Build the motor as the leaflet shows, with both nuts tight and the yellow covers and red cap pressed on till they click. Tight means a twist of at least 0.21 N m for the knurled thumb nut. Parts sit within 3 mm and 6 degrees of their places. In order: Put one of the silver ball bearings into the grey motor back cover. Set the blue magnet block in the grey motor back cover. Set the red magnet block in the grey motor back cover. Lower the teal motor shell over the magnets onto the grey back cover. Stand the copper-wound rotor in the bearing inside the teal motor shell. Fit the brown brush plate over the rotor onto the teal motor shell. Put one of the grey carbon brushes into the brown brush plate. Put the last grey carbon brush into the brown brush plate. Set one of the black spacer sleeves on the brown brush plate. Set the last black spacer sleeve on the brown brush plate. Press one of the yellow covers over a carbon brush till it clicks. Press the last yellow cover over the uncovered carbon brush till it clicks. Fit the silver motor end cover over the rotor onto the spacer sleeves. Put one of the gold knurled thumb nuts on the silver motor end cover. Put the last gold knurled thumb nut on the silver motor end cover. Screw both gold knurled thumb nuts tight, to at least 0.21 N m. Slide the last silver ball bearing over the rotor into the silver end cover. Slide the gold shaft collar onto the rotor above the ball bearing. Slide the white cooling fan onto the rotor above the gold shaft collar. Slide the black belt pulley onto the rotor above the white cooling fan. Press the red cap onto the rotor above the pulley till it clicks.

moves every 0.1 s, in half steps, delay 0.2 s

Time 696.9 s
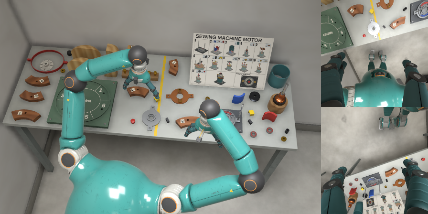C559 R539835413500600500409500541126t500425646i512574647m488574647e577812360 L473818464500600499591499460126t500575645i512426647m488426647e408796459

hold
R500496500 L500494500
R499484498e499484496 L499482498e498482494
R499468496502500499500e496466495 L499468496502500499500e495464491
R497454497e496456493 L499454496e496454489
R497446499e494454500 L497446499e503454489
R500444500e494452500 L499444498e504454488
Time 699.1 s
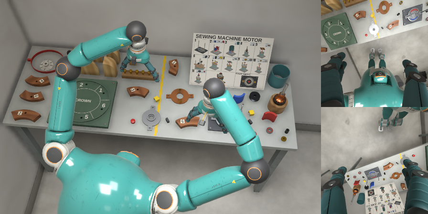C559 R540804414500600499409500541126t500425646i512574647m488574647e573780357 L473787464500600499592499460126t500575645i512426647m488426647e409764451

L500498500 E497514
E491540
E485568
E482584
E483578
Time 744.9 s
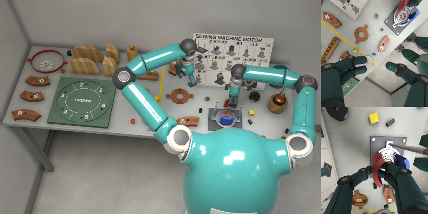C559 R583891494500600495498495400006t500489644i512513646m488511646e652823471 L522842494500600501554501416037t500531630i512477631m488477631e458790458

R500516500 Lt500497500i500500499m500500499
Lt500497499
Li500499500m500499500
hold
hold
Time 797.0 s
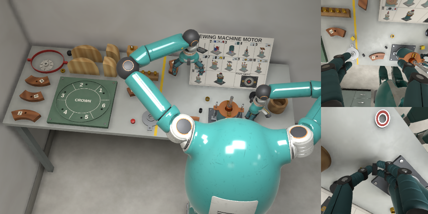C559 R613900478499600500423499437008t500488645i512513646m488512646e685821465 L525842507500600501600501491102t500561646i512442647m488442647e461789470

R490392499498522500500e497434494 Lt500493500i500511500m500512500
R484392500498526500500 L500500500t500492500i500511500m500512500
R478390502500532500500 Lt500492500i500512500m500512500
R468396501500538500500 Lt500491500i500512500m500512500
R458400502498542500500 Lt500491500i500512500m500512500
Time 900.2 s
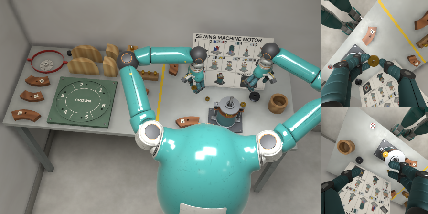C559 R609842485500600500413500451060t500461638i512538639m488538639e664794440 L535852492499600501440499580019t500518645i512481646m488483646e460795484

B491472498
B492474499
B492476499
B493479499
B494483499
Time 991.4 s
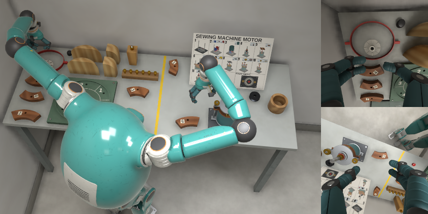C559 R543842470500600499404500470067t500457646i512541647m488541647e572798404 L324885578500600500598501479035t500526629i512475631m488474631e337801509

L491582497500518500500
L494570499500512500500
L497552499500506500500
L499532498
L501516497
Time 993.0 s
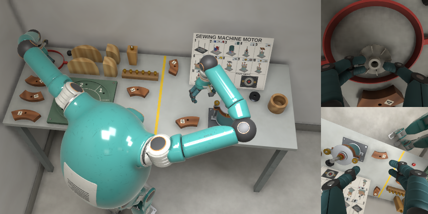C559 R543843471500600499404500470067t500457646i512541647m488541647e572798404 L322915578500600500593500464035t500526629i512475631m488474631e342815518

hold
L500500500t500494500i500504500m500504500
Lt500493500i500505500m500505500
Li500505500m500505500
Li500505500m500505500
Li500505500m500505500
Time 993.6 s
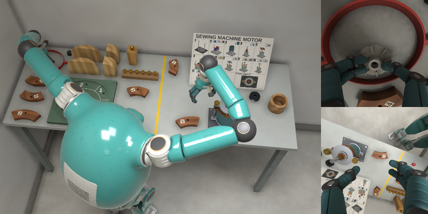C559 R543842470500600499404500470067t500457646i512541647m488541647e572798404 L322915578500600500593500464025t500520629i512479631m488478631e342816519

Lt500499500i500505500m500505500
Lt500498500i500505500m500505500
Lt500502500i500505500m500499500
Lt500499499i500501499m500502499
Lt500496497i500502498m500503498
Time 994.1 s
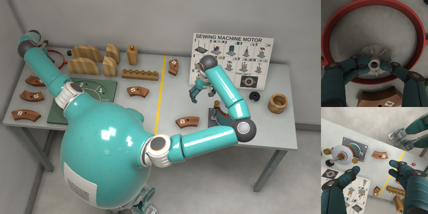C559 R543842470500600499404500470067t500457646i512541647m488541647e572798404 L322915578500600500593500464019t500520630i512484631m488483631e342816518

Lm500504498
Lm500502499
Li500503498m500503498
hold
Lt500495498i500504498m500505498
hold
L500492500
L500484500i500505498
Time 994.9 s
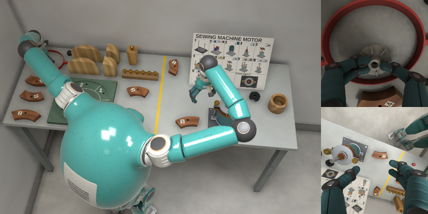C559 R543842470500600499404500470067t500457646i512541647m488541647e572798404 L322915578500600500593500464019t500519629i512484631m488483630e342816519

L500478500
L500476500
L502464499
L508450497
L528436488500502500500
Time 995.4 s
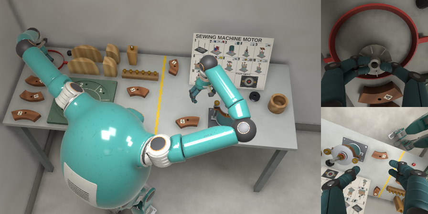C559 R543842470500600499404500470067t500457646i512541647m488541647e572798404 L322910578499600500593500464018t500519629i512484631m488483631e341813517

L549426479500504500500
L566428469500504500500
L579436463500506500500
L587444460500506500500t500494498m500506497
L590450458499506498500i500506497e483476461
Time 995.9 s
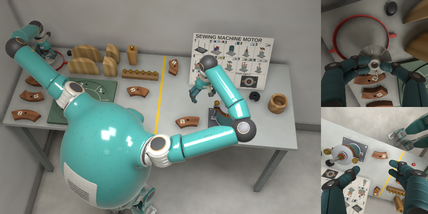C559 R543842470500600499404500470067t500457646i512541647m488541647e572798404 L337890571499600501592501461018t500519629i512484631m488483631e335798505

L592456457499506498500
L594460458499508498500
L592464454497508499500
L593464456499506498500
L596464456499506498500
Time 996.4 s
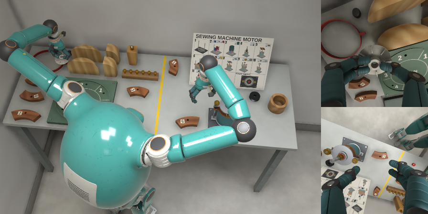C559 R543843470500600499404500470067t500457646i512541647m488541647e572798404 L359880561499600501590501456018t500519629i512484631m488483631e332793498

L597466454499508498500
L595470455499510498500
L595470455499508498500
L596470456497508499500
L596472456497508499500
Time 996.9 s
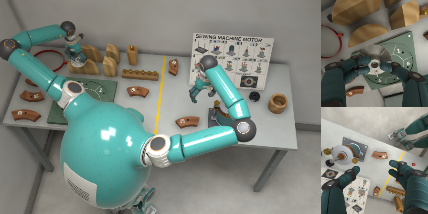C559 R543842470500600499404500470067t500457646i512541647m488541647e572798404 L385870548500600501586501449018t500519629i512484631m488484631e333792498

L595474455499508498500
L595474455499508498500
L597474454500508500500
L598474455500508500500e563522571
L598476455499510498500e573516569
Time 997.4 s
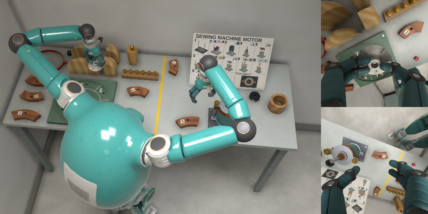C559 R543842470500600499404500470067t500457646i512541647m488541647e572798404 L414862535500600500582500443018t500519629i512484631m488484631e343799515

L596476456499510498500
L597476454499508498500
L597476454500508500500
L598478455500508500500
L598478455499508498500e614500536
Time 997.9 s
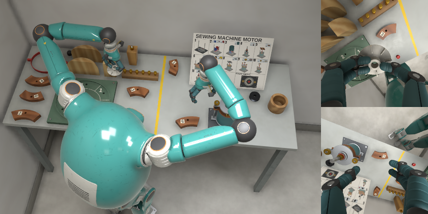C559 R543842470500600499404500470067t500457646i512541647m488541647e572798404 L441855522500600500577500436018t500519629i512485631m488484631e368803533

L598480455499508498500e615490523
L597480454500508500500
L597482454500508500500
L599482454499508498500
L598482455499506498500
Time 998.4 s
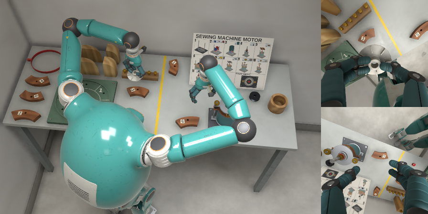C559 R543842470500600499404500470067t500457646i512541647m488541647e572798404 L468850510500600500572500430018t500519629i512485631m488484631e401801538

L597482454501506497500
L597484454502506499500
L598486455502506499500
L587490460499506498500
L571496466499506498500
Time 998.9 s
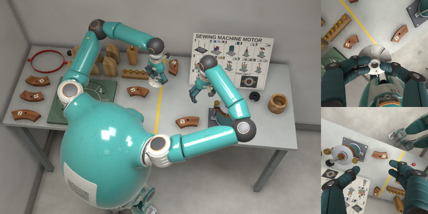C559 R543842470500600499404500470067t500457646i512541647m488541647e572798404 L492846498500600500568500427018t500519629i512485631m488484631e425799534

L552502477
L531506486
L514506493
hold
hold
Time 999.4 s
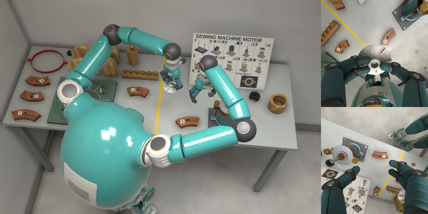C559 R543842470500600499404500470067t500457646i512541647m488541647e572798404 L508846491501600500565499424018t500519629i512485631m488484631e442799525

hold
hold
B500497502
B500494503
B501491505
B501489506
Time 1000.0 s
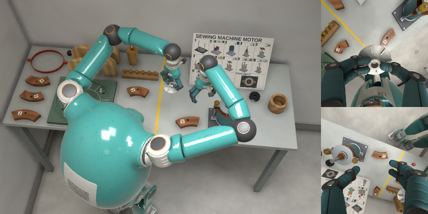C559 R543842471500600499405500470067t500457646i512541647m488541647e573798404 L508846491501600499566499425018t500519629i512485631m488484631e442799525

B501486508
B502483510
L502498499 B502481512
B502479513
B502476514
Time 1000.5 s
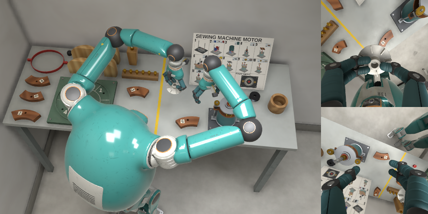C559 R548842470500600499406500467067t500457646i512541647m488541647e581798405 L512846490501600500568499427018t500519629i512485631m488484631e446799520

L500500500 B503474515
B503472516
B503470518
B503468519
B503466520
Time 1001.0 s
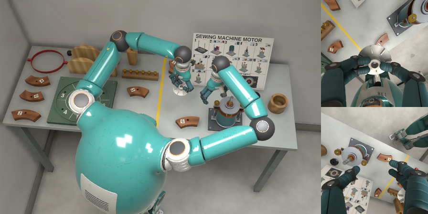C559 R557842469500600499408500462067t500457646i512541647m488541647e594798406 L520846487501600500572499431018t500519629i512485631m488484631e453799514

B503465520
B504464521
B504463522
B504462522
B504461522
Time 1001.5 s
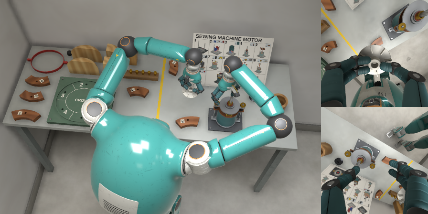C559 R570842469500600499411500455067t500457646i512541647m488541647e612798409 L531846484501600500577499437018t500519629i512485631m488484631e462799505

B504461523
B504461524
B504460523
B504461523
B504461523
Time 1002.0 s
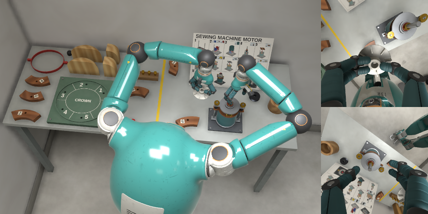C559 R584842471500600499415500447067t500457646i512541647m488541647e631798415 L544846482501600500583499444018t500519629i512485631m488484631e473799497

B504461523
B504462522
B504464521
B503465520
B503466520
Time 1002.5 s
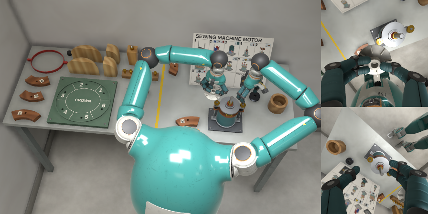C559 R596842473500600499420500441067t500457646i512541647m488541647e646798420 L556846481501600500587499450018t500519629i512485631m488484631e483799491

B503468519
B503470518
B503472517
B503473516
B502475514
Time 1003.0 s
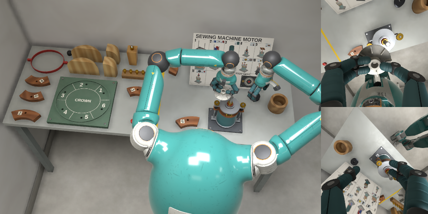C559 R608842476500600499424500435067t500457646i512541647m488541647e661798427 L567846481501600500590499457018t500519629i512485631m488484631e493799486

B502478513
B502481511
B502483510
B501485509
B501488507
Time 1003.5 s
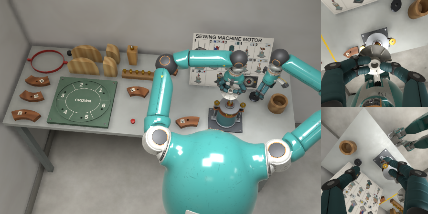C559 R616842478500600499428500431067t500457646i512541647m488541647e672798432 L575846481501600500592499462018t500519629i512485631m488484631e501799482

B501491505
B500494503
hold
hold
hold
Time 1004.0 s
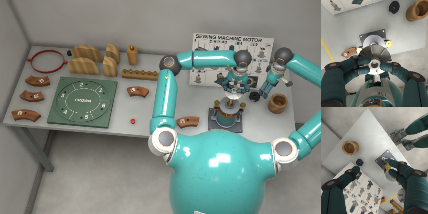C559 R620843480500600499429500429067t500457646i512541647m488541647e677798435 L579846482501600500593499464018t500519629i512485631m488484631e505799481

hold
hold
hold
hold
hold
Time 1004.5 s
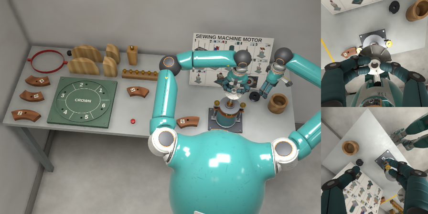C559 R619843480500600499429500429067t500457646i512541647m488541647e677798435 L579846482501600500593499464018t500519629i512485631m488484631e505799481

L500522504
L503544510500498500500
L503548508
L500538502
L500522500
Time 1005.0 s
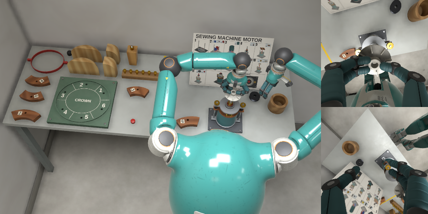C559 R620843480500600499429500429067t500457646i512541647m488541647e677798435 L579852483501600500594499465018t500519629i512485631m488484631e505801481

hold
hold
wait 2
L498502500500500498500
L498506500498500496500
L498508502498500496500
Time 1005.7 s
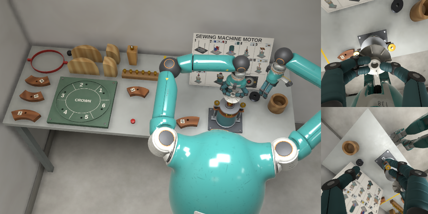C559 R620842480500600499429500429067t500457646i512541647m488541647e677798435 L579856483502600500594499465018t500519629i512485631m488484631e504804482

L500508502
L500508500
L500510500
L500510500
L500514500
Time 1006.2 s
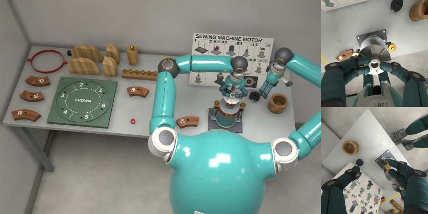C559 R620842480500600499429500429067t500457646i512541647m488541647e677798435 L579858483503600499593497465018t500519629i512485631m488484630e503806482

L500510500
hold
hold
L500512498
L500524500
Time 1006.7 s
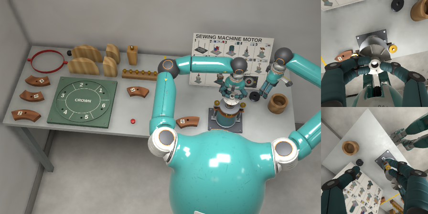C559 R620842480500600499429500429067t500457646i512541647m488541647e677798435 L579860483503600499593497465018t500519630i512485631m488484630e503807483

L500532500
L500536500
L500534498
L500524498
L500514500
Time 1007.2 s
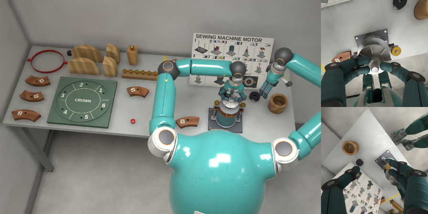C559 R620843480500600499429500429067t500457646i512541647m488541647e677798435 L579868483503600499593497465018t500519629i512485631m488484630e503812483

hold
hold
R502518514500504500500 Lt500497499i500503498m500503498
R503538528500510500500 L500500500t500500501i500501500m500501500
R505560544500516500500 Lt500502500i500498500m500498500
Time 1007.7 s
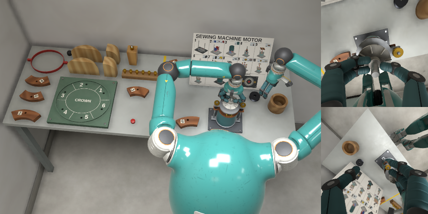C559 R620843480500600499429500429067t500457646i512541647m488541647e677798435 L579870483503600499593497465018t500519629i512485631m488484630e503813483

R508576555500522500500 Lt500503500i500497500m500497500
R509586561500526500500 Lt500505500i500495500m500495500
R507586562502530500500 L500496500t500504500
R507586562502532500500e481536528 L500482500t500502500i500496500m500497500
R507586562502530500500e477536529 L498466502i500497500m500498500
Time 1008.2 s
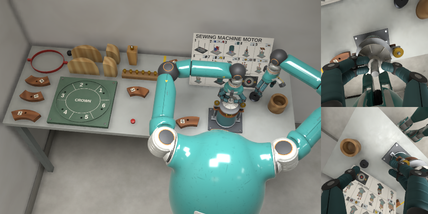C559 R622864495500600499415499447067t500457646i512541647m488541647e673809443 L579870483503600499593497465027t500524629i512480631m488480631e503813483

R507586560502530500500e475542529 L488446503
R507590560502530500500e473546531 L474434503t500499500
R507590560502528500500e469548530 L448438506
R506588556502524500500e465550528 L423446511500500502500
R505582548502520500500e466546522 L409454512
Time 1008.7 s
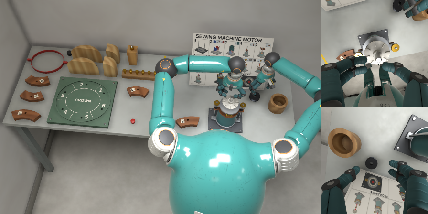C559 R623886510500600499404500470067t500457646i512541647m488541647e667818450 L575857484503600499593497465029t500524629i512478631m488478631e500807483

R504580534502514500500e470544519 L403470511
R502560520502508500500 L399476511500500502500
R501538508 L399478513500500504500
R500518500 L399482513
L399486511
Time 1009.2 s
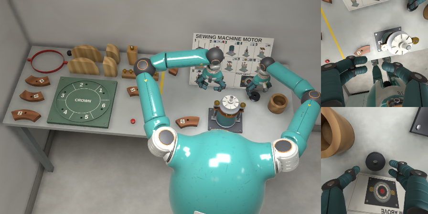C559 R625907520500600499401500484067t500457646i512541647m488541647e659831456 L546846487502600500594498465029t500523629i512478631m488478631e473801478

R500500500 L399488511500500502500
L401488513
L409490512e432492453
L419492511498500502500
L438494507
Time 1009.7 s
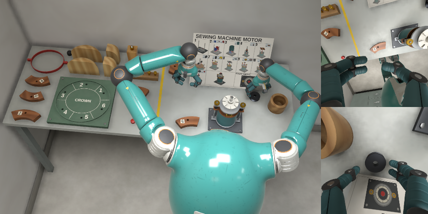C559 R625907519500600500401500484067t500457646i512541647m488541647e659831456 L521843490501600500594499465029t500523629i512477631m488478631e454802469

L460494504500500502500
L482498502
hold
L500500502
hold
